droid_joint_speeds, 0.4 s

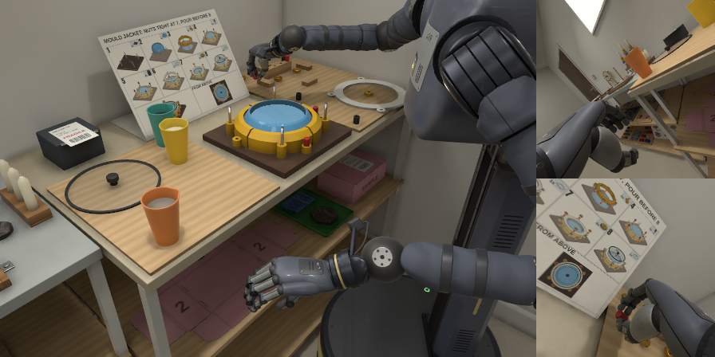R joints 15 61 -22 109 10 -76 68, 542 -485 879, 20 -26 -95, 75 -58 32, 10, tips 15 33 124, 24 58 125, 6 58 125, -10 42 56, -22 42 51. L joints -45 31 10 128 -19 -24 53, 374 354 780, 50 7 -87, -86 -11 -50, 44, tips 15 -18 124, 21 -76 125, 4 -77 125, -12 -77 121, -27 -78 109. Torso joints 668. Base. Camera 291 866 1396, 13 -82 -56, -99 -15 -1

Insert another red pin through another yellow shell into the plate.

[-0.55, 0.12, 0.48, 0.03, -0.12, 0.35, 0.73, 1.00, 0.000, 0.000, 0.000, 0.000, 0.000, 0.000, 0.000, 0.000, 0.000, 0.000, 0.000, 0.000, 0.000, 0.000, 0.000, 0.00, 0.00, 0.00, 0.00, 0.00, 0.00, 0.00, 0.54, 0.000, 0.000, 0.000, 0.000, 0.000, 0.000, 0.000, 0.000, 0.000, 0.000, 0.000, 0.000, 0.000, 0.000, 0.000, 0.000, 0.000, 0.000, 0.000]
